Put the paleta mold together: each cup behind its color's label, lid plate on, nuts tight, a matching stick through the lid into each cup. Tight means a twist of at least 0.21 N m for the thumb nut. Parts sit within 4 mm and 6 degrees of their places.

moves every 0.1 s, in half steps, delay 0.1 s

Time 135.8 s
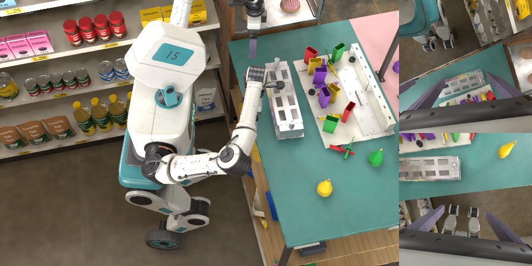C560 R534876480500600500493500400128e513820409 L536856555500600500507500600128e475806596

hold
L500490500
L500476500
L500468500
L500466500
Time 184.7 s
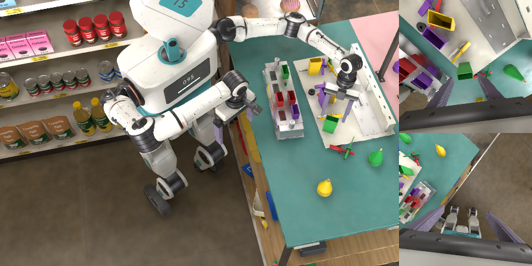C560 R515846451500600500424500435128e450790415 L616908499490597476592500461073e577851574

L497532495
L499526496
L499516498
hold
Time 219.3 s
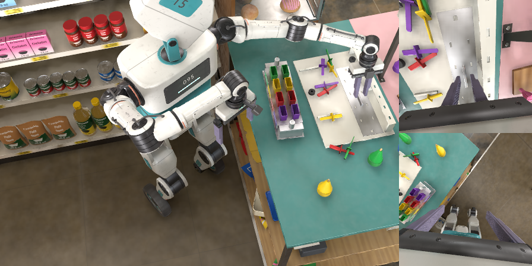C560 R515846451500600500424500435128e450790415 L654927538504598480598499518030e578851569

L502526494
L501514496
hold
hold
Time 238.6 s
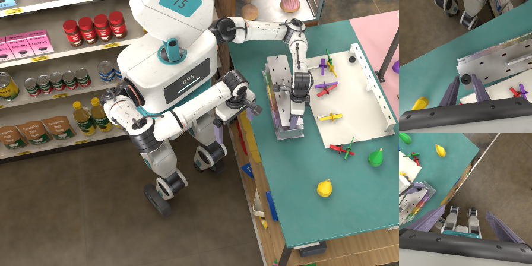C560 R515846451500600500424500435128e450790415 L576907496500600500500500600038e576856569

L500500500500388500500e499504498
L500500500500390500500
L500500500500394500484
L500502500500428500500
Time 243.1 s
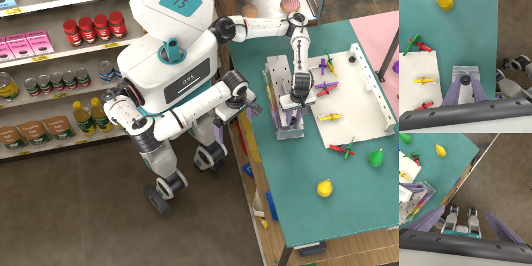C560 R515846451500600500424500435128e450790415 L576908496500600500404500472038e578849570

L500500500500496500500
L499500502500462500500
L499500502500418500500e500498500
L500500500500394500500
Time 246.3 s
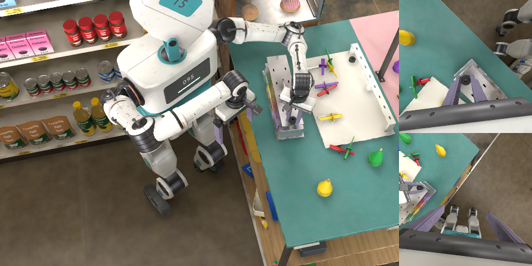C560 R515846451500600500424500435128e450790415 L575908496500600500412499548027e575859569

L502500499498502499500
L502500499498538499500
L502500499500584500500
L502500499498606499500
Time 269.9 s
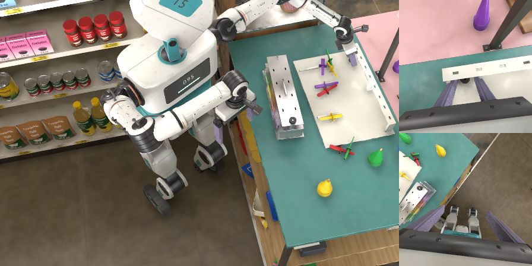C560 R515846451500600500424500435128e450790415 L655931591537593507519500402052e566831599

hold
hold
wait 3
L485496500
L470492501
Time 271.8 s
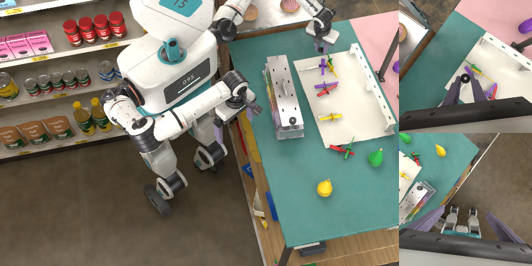C560 R515846451500600500424500435128e450790415 L613907586514597522586499448029e548809611

L402476485509420505500e493494504
L402476485511422504500
L398478484514428502500
L393480482514438502500
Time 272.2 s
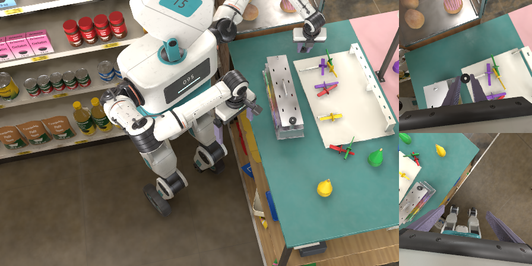C560 R515846451500600500424500435128e450790415 L591901583497595531600501505029e546806612

L399488482510460501500
L413498484504482501500
L441514488
L471524493
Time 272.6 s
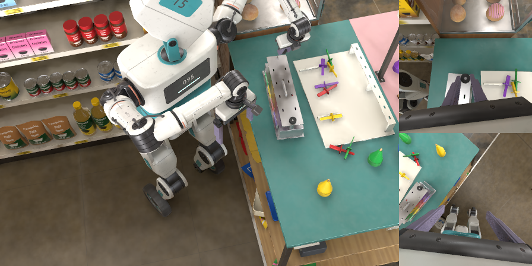C560 R515846451500600500424500435128e450790415 L570898580487593535593499536029e542802612

L490520497
hold
hold
hold
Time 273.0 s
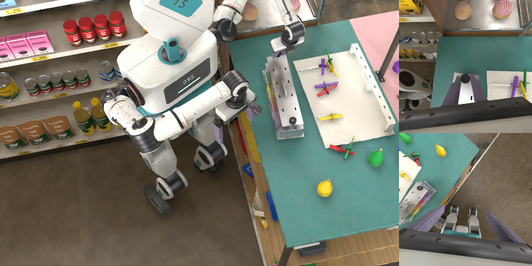C560 R515846451500600500424500435128e450790415 L566902579486593535593500536029e543802612

hold
hold
hold
L500486500498492501500
L498474499497482503500
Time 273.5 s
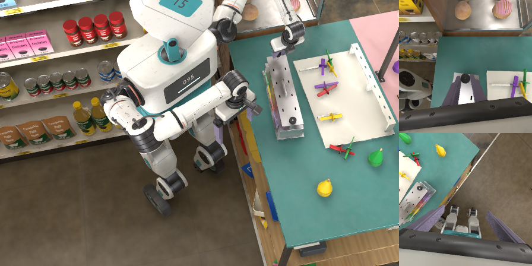C560 R515846451500600500424500435128e450790415 L566902579486593534593501537029e543802612

L497474497494464506500
L497478497493448510500
L496478499493436515500e494506506
L496476499494430519500
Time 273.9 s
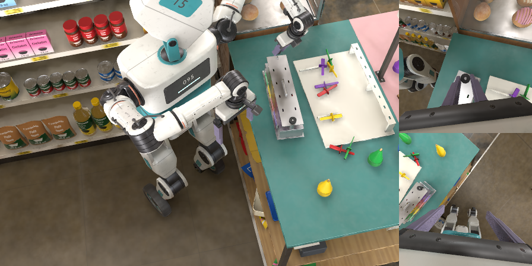C560 R515846451500600500424500435128e450790415 L565896578471593523576508564029e540801613

L500476500499428523500
L504480501504428526500
L506486502507430531500
L507492504508432534500
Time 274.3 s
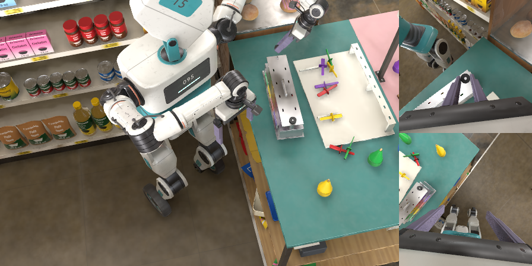C560 R515846451500600500424500435128e450790415 L566891578447585500528517594029e541802613

L503502503512436537500
L501512498515440538500
L501524496516450536500
L501532498514464529500
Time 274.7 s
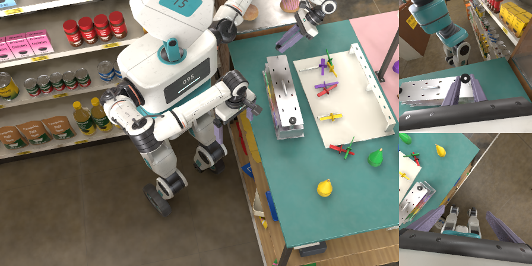C560 R515846451500600500424500435128e450790415 L567892578430568477476508597029e549807610

L500536500507480517500
L500534500
L500522500
hold
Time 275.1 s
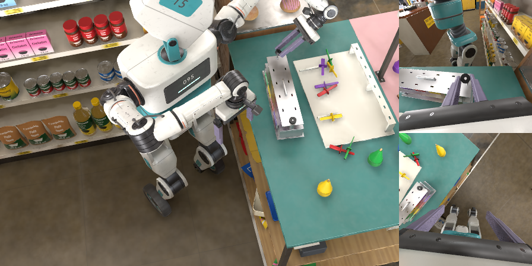C560 R515846451500600500424500435128e450790415 L567899578427561471463500593029e556814607

hold
hold
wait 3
L500494500502500494500
L498490499507500485500
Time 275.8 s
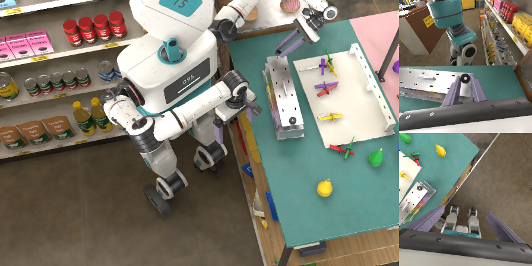C560 R515846451500600500424500435128e450790415 L567900578427562471464500593029e556814607

L499496502512500468500
L501504502518500455500
L501506502520500450500
L501506502518500453500
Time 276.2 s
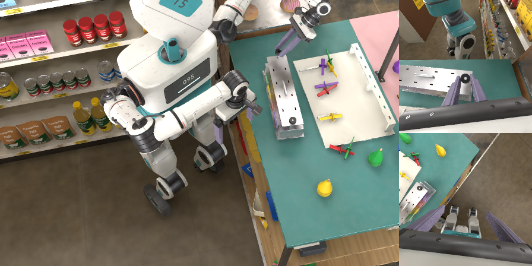C560 R515846451500600500424500435128e450790415 L566899579442579478464500593029e546803610

L500510500512500468500
L497514497505500485500
L496510499
hold
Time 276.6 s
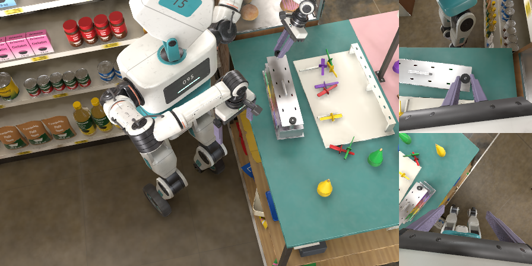C560 R515846451500600500424500435128e450790415 L566901579464592486464500593029e536793611

hold
hold
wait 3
L501508498
L501516498502502501500
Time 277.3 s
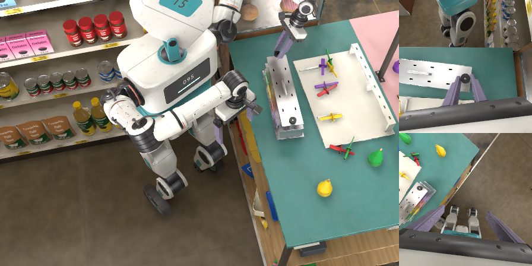C560 R515846451500600500424500435128e450790415 L566902579464592486464500593029e535793611

L500520500
L500518500
L500512500
hold
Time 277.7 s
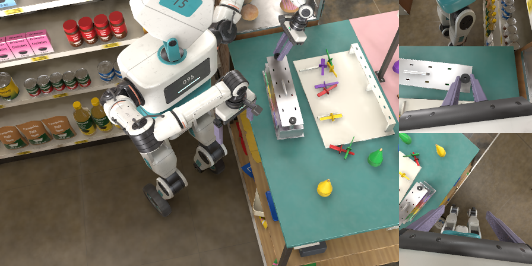C560 R515846451500600500424500435128e450790415 L566906578464592487465499594029e538795611

hold
hold
hold
L500500500
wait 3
L500500500500500500510
L500500500500500500509
hold
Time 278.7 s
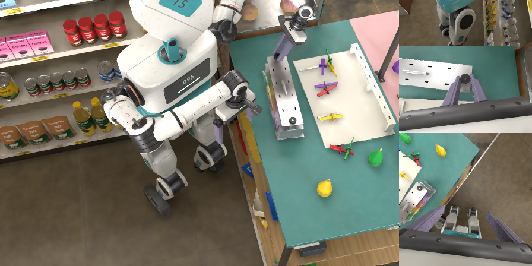C560 R515846451500600500424500435128e450790415 L566906578464592487465499594029e538795611

hold
L500502500501500496500
L500504500505500485500
L498504501508500473500
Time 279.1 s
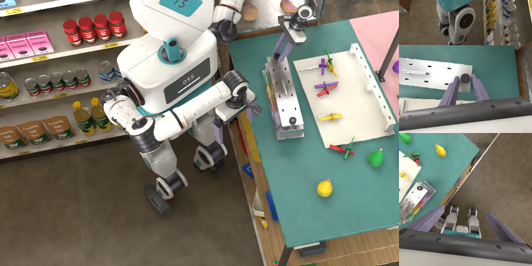C560 R515846451500600500424500435128e450790415 L566906578467593488465499594038e538795611

L499504504514498462500
L501504502517498459500
L502502499512500466500
L503502497508486480500
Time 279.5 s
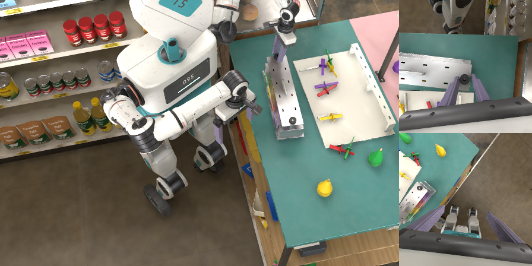C560 R515846451500600500424500435128e450790415 L566907579493600498464499593038e529785608

L501502498504444493500
L500500500501410498500
L499500502500398500500
L500500500500398500500
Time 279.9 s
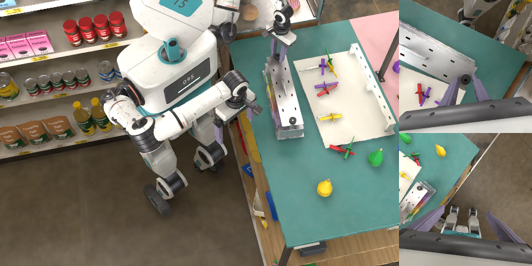C560 R515846451500600500424500435128e450790415 L566907579500600500425500566038e530779603

L502500501500398500500
L500500500498398499500
L500500500500398500500
L500500500500414500484
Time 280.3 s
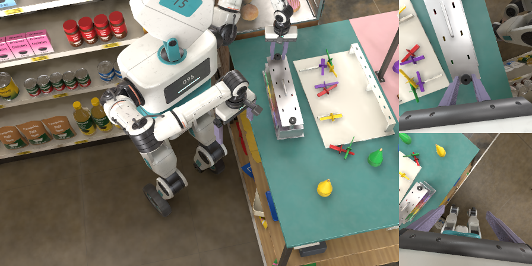C560 R515846451500600500424500435128e450790415 L566907579500600500400500494038e534774596

L500500500500454500500
hold
hold
L502500501
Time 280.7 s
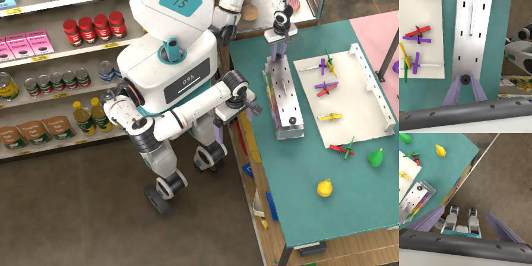C560 R515846451500600500424500435128e450790415 L566907578500600500407500464029e536772591

hold
L502500501500518500493
L502500501500560500500
L502500501498594499500
L502500501498608499500
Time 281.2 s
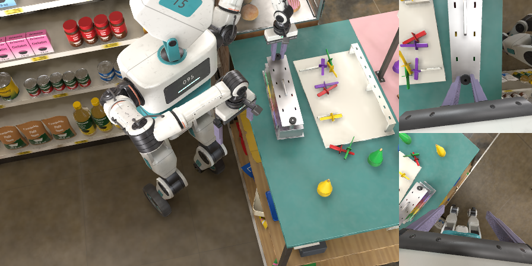C560 R515846451500600500424500435128e450790415 L566907578499600500401499484029e535773594

L502500501500610500500
L502500501501608498500
L502500501501608498500
L502500501500608500500
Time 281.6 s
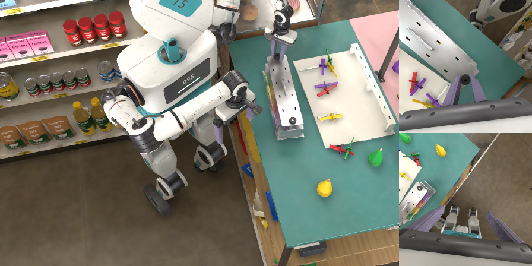C560 R515846451500600500424500435128e450790415 L566907578500600500422500562029e530779602

L502500501500608500500
L501500502500608500500
L501500502498610499500
L501500502498610499500
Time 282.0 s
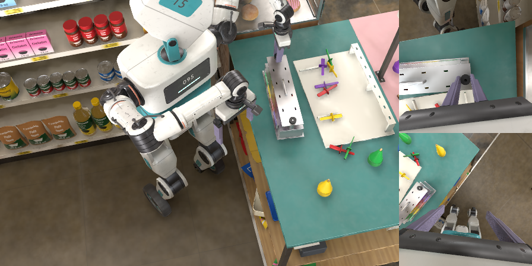C560 R515846451500600500424500435128e450790415 L566907578499600500493500600029e527783608

L501500502501608498500
L501500502501608498500
L501500502500608500500
L501500502500608500500
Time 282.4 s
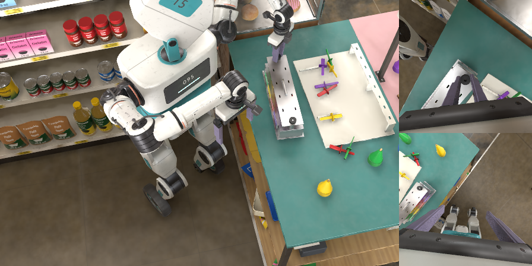C560 R515846451500600500424500435128e450790415 L566907578500600500569501572029e525787611

L501500502501608498500
L501500502501610498500
L501500502500610500500
L501500502500608500500
